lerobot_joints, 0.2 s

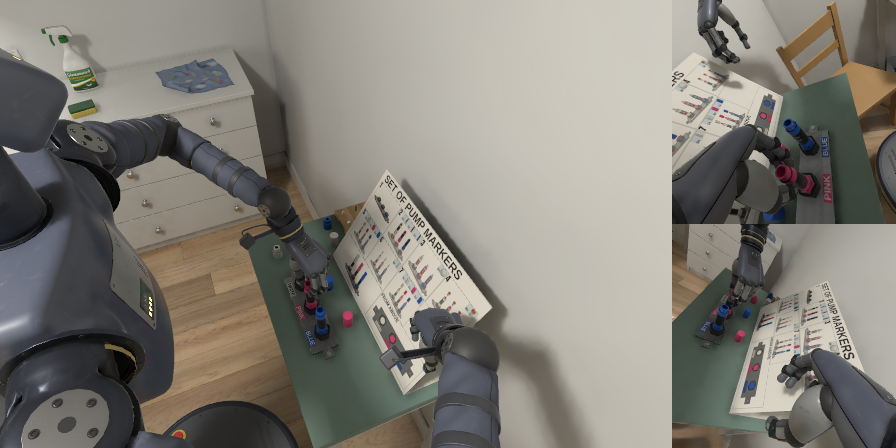R joints 76 52 -93 99 97 -44 -31, 519 -156 202, 0 0 -100, 34 94 0, 45, tips 15 16 124, 23 77 125, 6 77 125, -10 40 66, -22 40 60. L joints 39 55 -72 114 63 -41 -9, 401 130 101, -5 -4 -100, -45 89 -1, 16, tips 15 -30 124, 24 -61 125, 6 -62 125, -10 -43 56, -22 -42 51. Torso joints 822. Camera 243 -423 929, 26 63 -73, 91 -41 -3
{"right_j1.pos": 75.5, "right_j2.pos": 52.0, "right_j3.pos": -92.5, "right_j4.pos": 99.1, "right_j5.pos": 97.1, "right_j6.pos": -44.2, "right_j7.pos": -31.1, "right_grip.pos": 47, "right_thumb_x.pos": 14.9, "right_thumb_y.pos": 16.3, "right_thumb_z.pos": 124.2, "right_index_x.pos": 23.5, "right_index_y.pos": 76.7, "right_index_z.pos": 125.3, "right_middle_x.pos": 6.4, "right_middle_y.pos": 76.8, "right_middle_z.pos": 125.4, "right_ring_x.pos": -9.6, "right_ring_y.pos": 40.4, "right_ring_z.pos": 65.5, "right_little_x.pos": -21.6, "right_little_y.pos": 39.5, "right_little_z.pos": 59.5, "left_j1.pos": 38.9, "left_j2.pos": 54.9, "left_j3.pos": -72.3, "left_j4.pos": 113.8, "left_j5.pos": 63.2, "left_j6.pos": -41.5, "left_j7.pos": -9.1, "left_grip.pos": 17, "left_thumb_x.pos": 14.6, "left_thumb_y.pos": -29.8, "left_thumb_z.pos": 124.4, "left_index_x.pos": 23.7, "left_index_y.pos": -60.6, "left_index_z.pos": 125.4, "left_middle_x.pos": 6.4, "left_middle_y.pos": -61.6, "left_middle_z.pos": 124.7, "left_ring_x.pos": -9.9, "left_ring_y.pos": -43.2, "left_ring_z.pos": 56.1, "left_little_x.pos": -21.8, "left_little_y.pos": -41.6, "left_little_z.pos": 51.2, "t1.pos": 822.3}

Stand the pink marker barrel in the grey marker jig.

{"right_j1.pos": 75.5, "right_j2.pos": 52.0, "right_j3.pos": -92.5, "right_j4.pos": 99.1, "right_j5.pos": 97.1, "right_j6.pos": -44.2, "right_j7.pos": -31.1, "right_grip.pos": 47, "right_thumb_x.pos": 15.0, "right_thumb_y.pos": 16.4, "right_thumb_z.pos": 124.3, "right_index_x.pos": 23.9, "right_index_y.pos": 76.5, "right_index_z.pos": 125.3, "right_middle_x.pos": 6.4, "right_middle_y.pos": 76.7, "right_middle_z.pos": 125.3, "right_ring_x.pos": -9.6, "right_ring_y.pos": 40.4, "right_ring_z.pos": 65.2, "right_little_x.pos": -21.2, "right_little_y.pos": 39.5, "right_little_z.pos": 58.9, "left_j1.pos": 38.9, "left_j2.pos": 54.8, "left_j3.pos": -72.3, "left_j4.pos": 113.5, "left_j5.pos": 63.4, "left_j6.pos": -41.3, "left_j7.pos": -9.3, "left_grip.pos": 19, "left_thumb_x.pos": 14.5, "left_thumb_y.pos": -28.2, "left_thumb_z.pos": 124.4, "left_index_x.pos": 23.7, "left_index_y.pos": -62.2, "left_index_z.pos": 125.5, "left_middle_x.pos": 6.4, "left_middle_y.pos": -63.1, "left_middle_z.pos": 124.8, "left_ring_x.pos": -10.2, "left_ring_y.pos": -42.7, "left_ring_z.pos": 55.6, "left_little_x.pos": -21.2, "left_little_y.pos": -40.8, "left_little_z.pos": 51.6, "t1.pos": 822.3}
